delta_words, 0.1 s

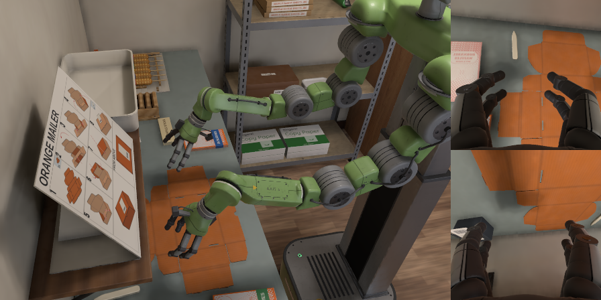R -162 932 1046, -55 82 -17, 21 -6 -97, 126, tips 18 -74 147, 18 74 147, -18 74 147, -18 -74 147. L -115 934 674, -57 82 -5, -22 -9 97, 70, tips 18 43 147, 18 -43 146, -18 -43 146, -18 43 146. Base. Camera 1889, 2 66 75, 100 -3 0

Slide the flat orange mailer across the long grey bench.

R left 32 down 1 near 17 tipnear 1t500500500i500500500m500500500r500500500 L right 0 open 1t500500500i500499500m500499500r500501500 B500500500
